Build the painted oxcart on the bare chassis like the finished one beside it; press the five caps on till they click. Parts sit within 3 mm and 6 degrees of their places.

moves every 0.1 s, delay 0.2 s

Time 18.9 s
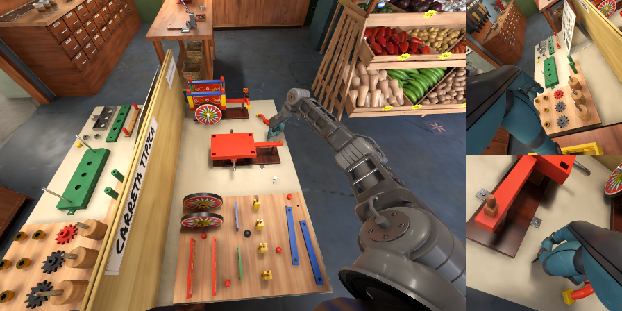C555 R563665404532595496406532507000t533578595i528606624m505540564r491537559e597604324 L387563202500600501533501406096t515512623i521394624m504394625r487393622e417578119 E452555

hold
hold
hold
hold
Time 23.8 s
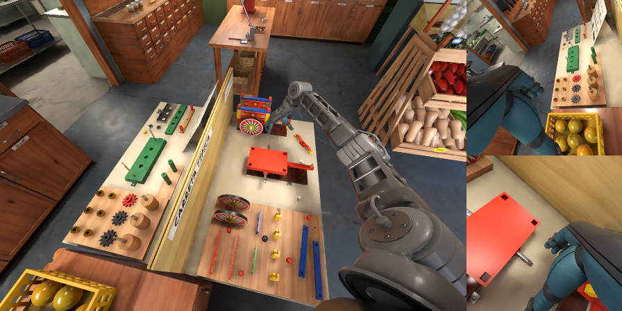C555 R562661405532595496406532507096t515488623i522606624m504606625r488606622e597603325 L387563202500600501533501406096t515512623i521394624m504394625r487393622e417579119 E452555

R483489473500488503500t500512500i500488500m500488500r500489500
R473498459500483504500t500510500i500489500m500488500r500489500
R467505450499479505500t500511500i500488500m500488500r500489500
R465506449499477506500t500512500i500488500m500488500r500489500
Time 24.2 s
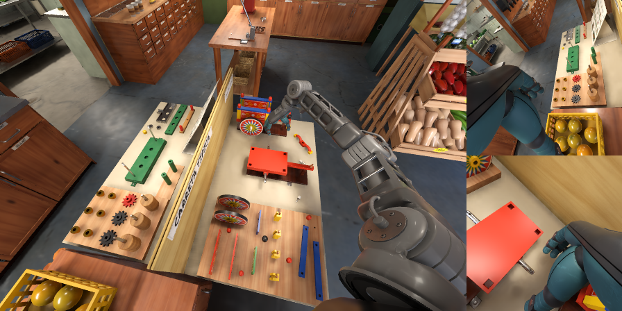C555 R558657399531595500405531498077t515501625i521593625m504593625r488595622e602603322 L387563202500600501533501406096t515512623i521394624m504394625r487393622e417579119 E452555

R465506449498474506500t500510500i500488500m500488500r500489500
R465505448497472506500t500509500i500495500m500495500r500489500
R464505448496472506500t500502500i500495500m500495500r500495500
R464506449496471506500t500502500r500496500
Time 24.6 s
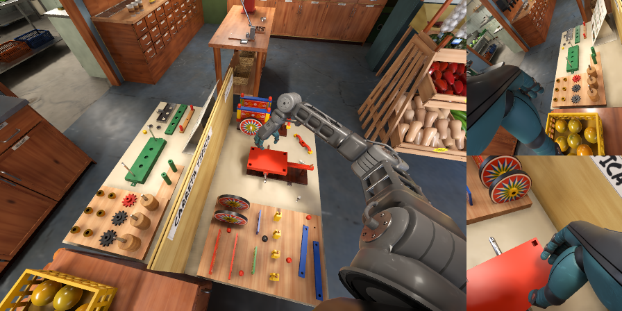C555 R541659375521597509411522460045t515516625i521576625m504576625r488579622e608608316 L387563202500600501533501406096t515512623i521394624m504394625r487393622e417579119 E452555

R464506450496471506500t500503499i500496499
R465506450495472506500t500501500i500499500
R465505450494473504500t500506499i500497500m500498500
R464505450494475503500t500500501i500501500m500499500
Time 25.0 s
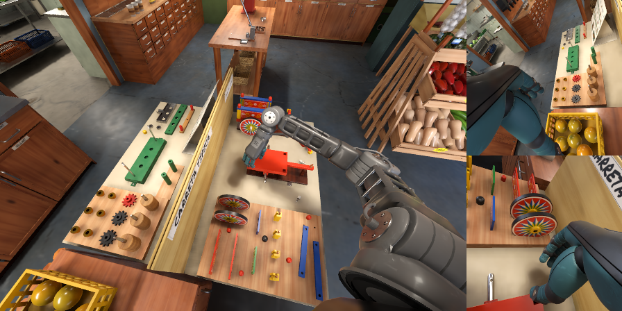C555 R527661356510599510432514428039t515519625i521573625m504574625r488574622e604612315 L387563202500600501533501406096t515512623i521394624m504394625r487393622e417579119 E452555

R464505452495477503500t500501500
R467506453496480502500t500498500m500501500
R475510465496485502500
R485517480497490501500
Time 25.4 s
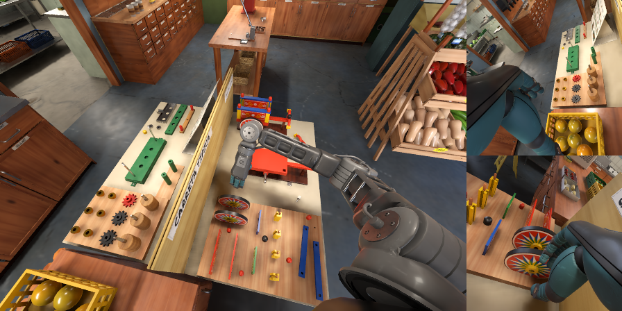C555 R511664334502600504463504407036t515521625i521572625m504572625r488573622e593620315 L387563202500600501533501406096t515512623i521394624m504394625r487393622e417579119 E452555

R494515492499495500500
hold
R500501500
hold
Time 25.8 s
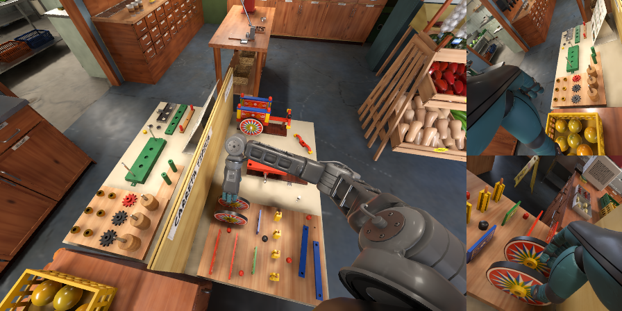C555 R504670323500600501479501402038t515520624i521573625m504573625r488573622e586625314 L387563202500600501533501406096t515512623i521394624m504394625r487393622e417579119 E452555

Rt500502500i500499500m500498500r500497500
R500504500499500501500t500505500i500496500m500495500r500494500
R500511499
R500516498t500504500i500496500m500495500r500494500
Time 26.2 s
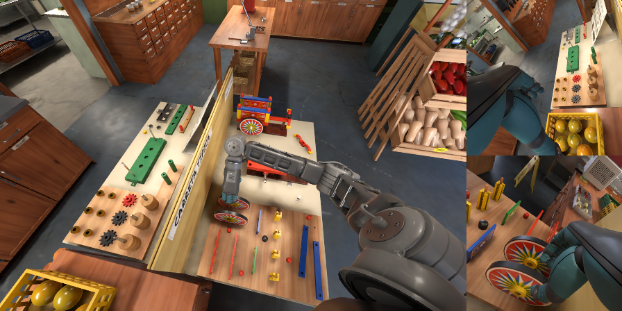C555 R504670323500600500479500402036t515521624i521573625m504572625r488572622e586625314 L387563202500600501533501406096t515512623i521394624m504394625r487393622e417579119 E452555

R500517499t500504500i500496500m500495500r500494500
R500516500m500495500r500494500
R500512500t500504500i500496500m500495500r500494500
R500507500t500504500i500496500m500495500r500494500
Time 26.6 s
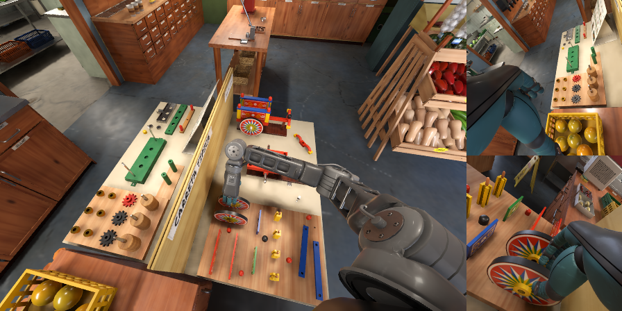C555 R504678322500600500479500402024t515527624i521567625m504565625r488563622e585626312 L387563202500600501533501406096t515512623i521394624m504394625r487393622e417579119 E452555

R500504500t500504500m500495500r500494500
R500502500t500504500i501496500m500495500r500494499
R500501500t500504500i501496500m500495500r500494499
Rt500499500m500495500r500499499
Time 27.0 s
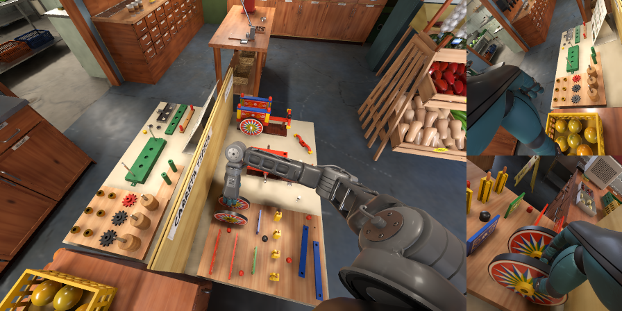C555 R504680322500600500479500402015t515531624i521563625m504559625r488556622e585627311 L387563202500600501533501406096t515512623i521394624m504394625r487393622e417579119 E452555

Rt500499500i500496501m500495500
Ri500496501m500499500
Ri500495500
Ri500493499
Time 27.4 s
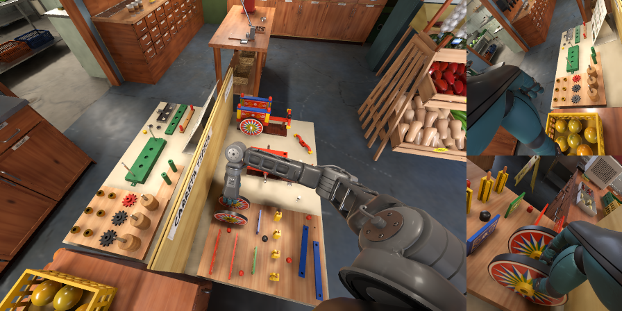C555 R504680322500600500479500402012t515530625i521559626m504555626r488555621e585627311 L387563202500600501533501406096t515512623i521394624m504394625r487393622e417579119 E452555

Rt501513497i499493498m500495498
Rt503528490i498486494m500491496r500498499
Rt505541480i498479489m501487493r501496498
Rt505540479i499478488m501487493r501495498
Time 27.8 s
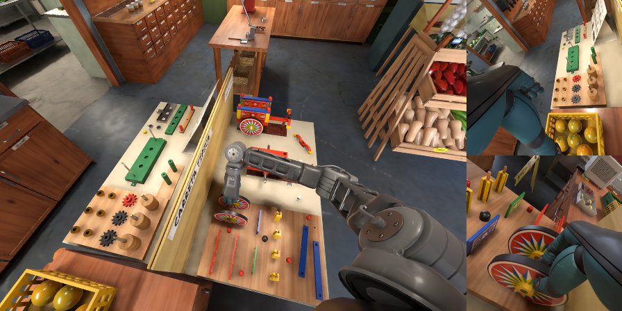C555 R504680322500600500479500402008t515531625i521554626m504554626r488555621e585627311 L387563202500600501533501406096t515512623i521394624m504394625r487393622e417579119 E452555

Rt505540479i499477488m501485493
Rr500496499
hold
R500490500m496485492r500496498
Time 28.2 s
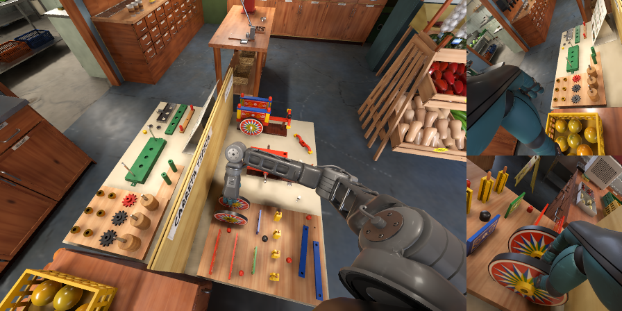C555 R504680322500600500479499402006t515533624i521554625m508554626r488555621e585627311 L387563202500600501533501406096t515512623i521394624m504394625r487393622e417579119 E452555

R500477501
R501472514500507500500
R503476531500518500500
R505486544500526500500
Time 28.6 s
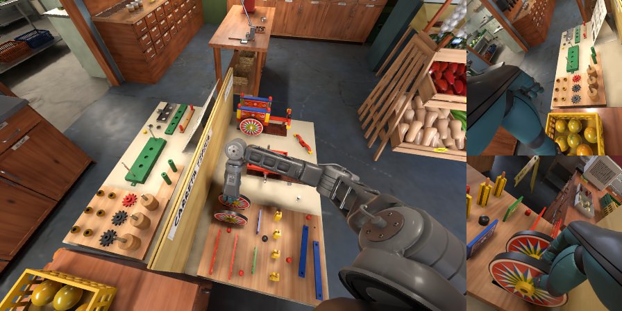C555 R503674323499600500478500402006t515533624i521554625m506554626r488554621e586626312 L387563202500600501533501406096t515512623i521394624m504394625r487393622e417579119 E452555

R506494548500529500500
R505499547500529500500
R505500545500529500500
R505500542500529500500
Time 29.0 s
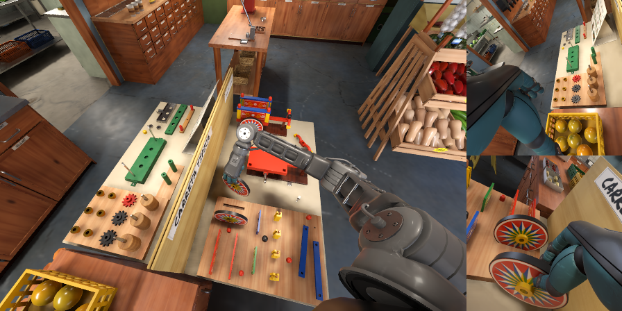C555 R506668342499600500443499418006t516533624i521554625m505554626r488554620e589622314 L387563202500600501533501406096t515512623i521394624m504394625r487393622e417579119 E452555

R505500540500529500500
R504500539500529500500
R504500538500529500500
R504500537501529499500
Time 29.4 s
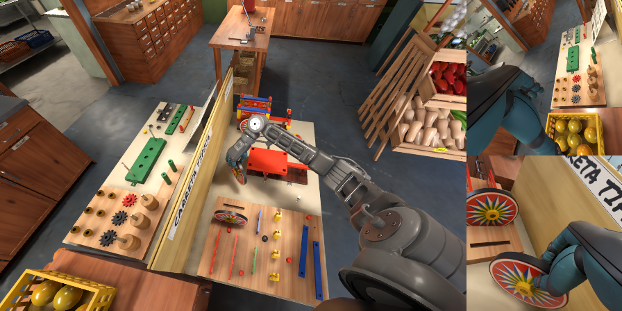C555 R508669362499600499411499455006t516533624i521554625m505554626r488554620e591621314 L387563202500600501533501406096t515512623i521394624m504394625r487393622e417579119 E452555

R504500536501529499500
R505500536501530500500
R507500535500530500500
R508500535500529500500
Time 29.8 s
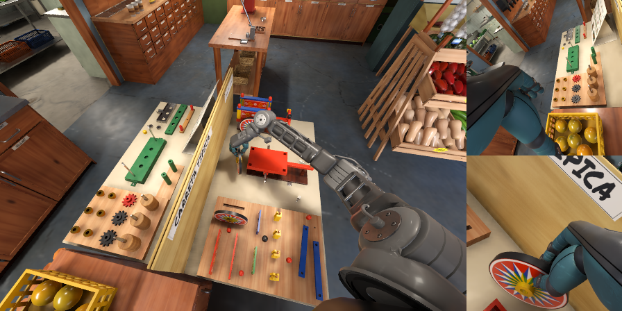C555 R510669378500600500400500498006t516533624i521554625m505554626r488554620e592621314 L387563202500600501533501406096t515512623i521394624m504394625r487393622e417579119 E452555

R508499535501529500500
R509499534501529500500
R511500533500529500500
R513500534500529499500m500484491r501497499
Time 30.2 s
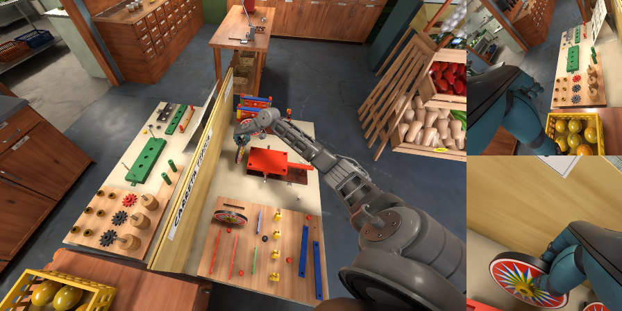C555 R513669392499600500407499536006t516533624i521554625m505554626r488554620e591621314 L387563202500600501533501406096t515512623i521394624m504394625r487393622e417579119 E452555

R515499533501529499500
R519500532501529500500
R523501530500529500500i498476487m503487492r500499500
R528502526500530499500
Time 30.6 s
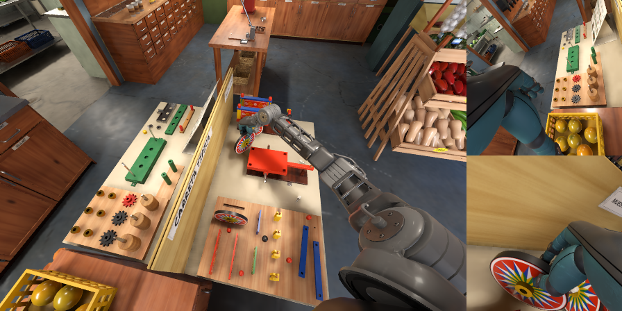C555 R519669406500600500431500572005t516533624i521554625m502553625r488552620e589621316 L387563202500600501533501406096t515512623i521394624m504394625r487393622e417579119 E452555

R533504521500530499500
R539506512500529499500
R544507504500529499500e509509488
R547509498500529500500e512510485
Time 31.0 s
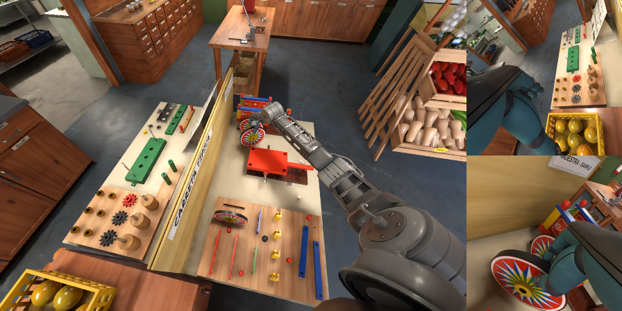C555 R533670417500600500469500595005t517534624i521555626m503553625r488553620e587622316 L387563202500600501533501406096t515512623i521394624m504394625r487393622e417579119 E452555

R547511494500528500500t502539480i498475487m502486492r500498499
R537514495500522499500
R520519497500515499500
R507515498500508500500
